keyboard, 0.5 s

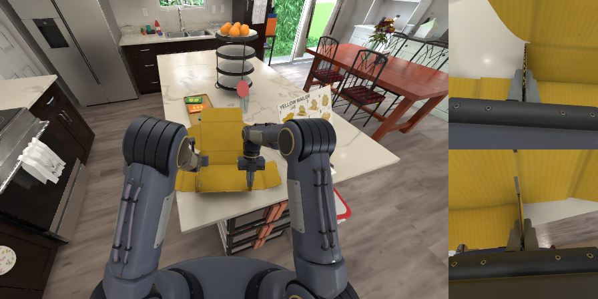R 114 628 399, 0 88 -47, 100 0 1, 3. L -126 633 536, 0 74 67, 100 -1 1, 2. Base. Head 0 46. Camera 683, 0 72 70, 100 0 0

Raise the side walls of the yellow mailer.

R> a1 f2 s16 i17 x2 L> w9 k11 x2
